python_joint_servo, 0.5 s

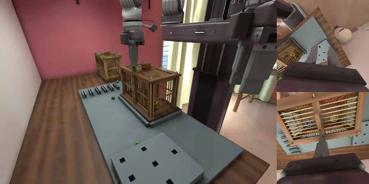R joints -24 33 19 105 0 24 24, 400 -35 1020, 0 0 -100, 0 100 0, 0. L joints 26 22 26 109 0 23 -72, 366 341 1045, 1 0 -100, 71 71 0, 34. Torso joints 850. Base. Camera 650 434 1137, -45 -79 -43, -86 51 -3
right.servo_j([-0.422, 0.575, 0.328, 1.829, 0.002, 0.411, 0.420])
right.gripper.move(0.000)
left.servo_j([0.461, 0.377, 0.449, 1.904, 0.005, 0.405, -1.250])
left.gripper.move(0.034)
torso.move(0.850)
base.move(0.000, 0.000, 0.000)

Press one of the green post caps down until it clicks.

right.servo_j([-0.420, 0.596, 0.338, 1.818, 0.003, 0.392, 0.417])
left.servo_j([0.459, 0.380, 0.448, 1.901, 0.004, 0.407, -1.247])
